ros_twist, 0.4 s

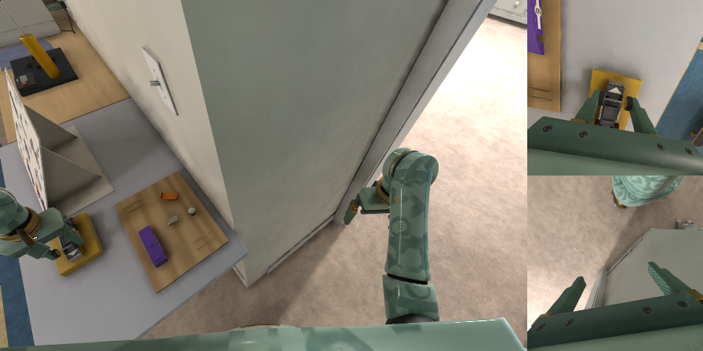R 382 -296 90, 0 0 -100, 0 100 0, 110. L 352 487 70, 0 0 -100, -58 81 -1, 51. Base. Camera 121 -3 660, 59 -3 -81, -5 -100 0

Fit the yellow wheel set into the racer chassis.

right_twist: {linear: {x: 0.000, y: 0.000, z: 0.000}, angular: {x: 0.00, y: 0.00, z: 0.00}}
right_gripper: {position: 0.110}
left_twist: {linear: {x: 0.001, y: -0.006, z: -0.005}, angular: {x: 0.02, y: 0.00, z: 0.00}}
left_gripper: {position: 0.040}
cmd_vel: {linear: {x: 0.000, y: 0.000}, angular: {z: 0.000}}
